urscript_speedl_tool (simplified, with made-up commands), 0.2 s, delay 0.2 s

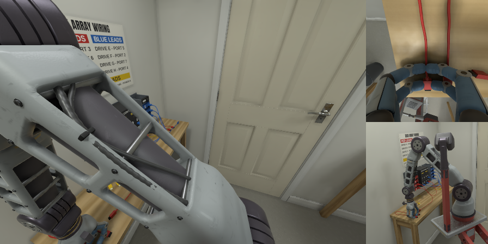R -306 595 162, 8 100 -1, 29 -1 96, 0, tips 19 -8 130, 18 5 130, -18 15 129, -18 -13 130. Base. Camera 1414, 0 51 86, 100 0 0

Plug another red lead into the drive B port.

speedl(in_tool([-0.005, 0.001, -0.071, 0.00, 0.00, 0.00]), a=5)
rq_move(255)
set_thumb([0.000, 0.000, 0.000])
set_index([0.000, 0.000, 0.000])
set_middle([0.000, 0.000, 0.000])
set_ring([0.000, 0.000, 0.000])
set_base([0.000, 0.000, 0.00])
